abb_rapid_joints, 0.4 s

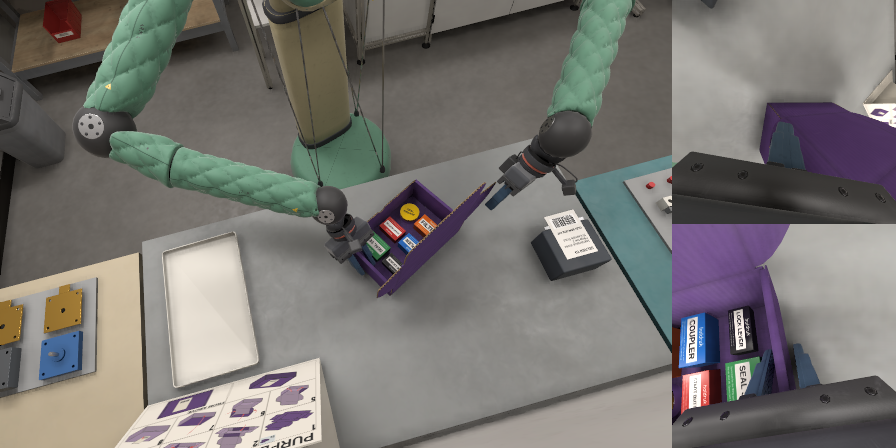R joints 45 60 -72 107 35 -49 50, 770 -353 879, 56 10 -82, 16 -99 0, 27. L joints 71 28 -85 86 92 -60 59, 842 -45 1000, -2 -51 -86, 13 -86 50, 0. Torso joints 852. Base. Camera 1020 -512 1802, -39 16 -91, 53 84 -8
T_ROB_R: MoveAbsJ [45.0,60.4,-72.1,106.8,35.5,-49.3,50.3], vmax, fine, tool0;
T_ROB_R: g_MoveTo 27.3;
T_ROB_L: MoveAbsJ [70.8,27.9,-84.7,85.6,92.4,-60.2,59.0], vmax, fine, tool0;
T_ROB_L: g_MoveTo 0.0;
Set_torso [852.1];
Set_base [0.0,0.0,0.0];

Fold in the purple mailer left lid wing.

T_ROB_R: MoveAbsJ [44.6,60.1,-72.1,106.4,35.1,-49.1,50.3], vmax, fine, tool0;
T_ROB_R: g_MoveTo 6.3;
T_ROB_L: MoveAbsJ [70.7,29.0,-85.5,89.2,89.1,-58.7,63.0], vmax, fine, tool0;
T_ROB_L: g_MoveTo 0.4;
